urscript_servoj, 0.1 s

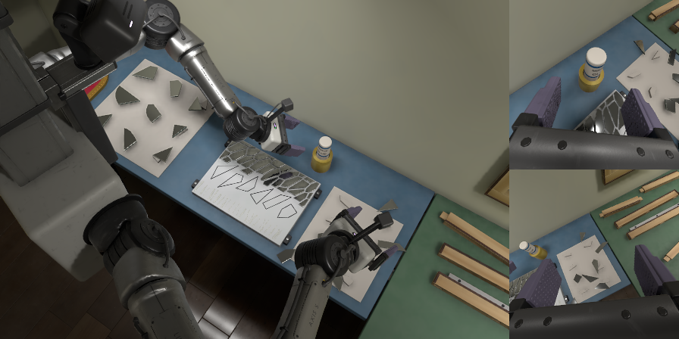R joints 38 113 -44 134 53 -35 -118, 417 -479 380, 82 -6 -57, -7 -100 0, 94. L joints 86 7 -115 96 16 -51 -84, 558 -123 167, 70 -46 -55, -55 -84 -1, 78. Torso joints 469. Base. Camera 11 -609 1323, 30 37 -88, 76 -65 -1
servoj([0.6660, 1.9665, -0.7621, 2.3369, 0.9166, -0.6135, -2.0575]) # right
rq_move(0) # right
servoj([1.4981, 0.1176, -2.0090, 1.6694, 0.2846, -0.8907, -1.4593]) # left
rq_move(43) # left
set_torso([0.469])
set_base([0.000, 0.000, 0.0000])

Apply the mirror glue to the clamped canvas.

servoj([0.6661, 1.9668, -0.7627, 2.3372, 0.9169, -0.6126, -2.0575]) # right
servoj([1.4578, 0.0648, -2.0169, 1.5202, 0.2765, -0.7961, -1.4798]) # left
rq_move(65) # left
set_base([0.000, 0.000, 0.0001])
